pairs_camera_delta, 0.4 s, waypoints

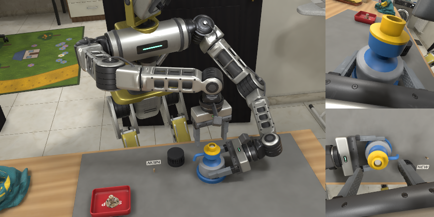R 149 94 1080, 6 81 58, -95 22 -21, 78. L 154 185 1141, -93 33 14, -8 -57 82, 84. Base. Camera 866, -6 -81 -58

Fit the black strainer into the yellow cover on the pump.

R: position x=-73 y=-17 z=+34 rotation rx=-0.7 ry=-6.3 rz=-4.6 | L: position x=+0 y=+2 z=+1 rotation rx=+0.1 ry=+0.0 rz=+0.0 grip=-10 | base forward=+0 left=+0 turn_left=+0.0
